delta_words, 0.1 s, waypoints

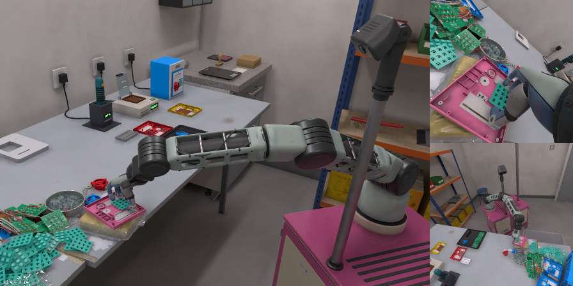R -218 652 896, -4 100 -4, -80 0 60, 33, tips 13 8 92, 13 71 93, 5 37 53, -9 36 47, -19 36 43. Camera 688, 3 44 90, 100 -7 0

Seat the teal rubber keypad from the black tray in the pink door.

R left 1 up 9 open 17t499487511i499513512m500499506r500499504l500499504
